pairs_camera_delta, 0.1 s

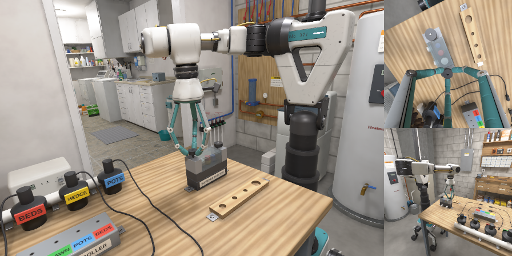R 2 64 611, 7 95 30, -22 31 -93, 23, tips 0 -18 199, 15 9 199, -15 8 199. Base. Camera 365, -7 -95 -30

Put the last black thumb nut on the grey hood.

position x=+0 y=+3 z=+1 grip=-15 thumb thumb_x=+0 thumb_y=+6 thumb_z=-2 index index_x=-7 index_y=-6 index_z=-2 middle middle_x=+9 middle_y=-5 middle_z=-3 | base forward=+0 left=+0 turn_left=+0.0
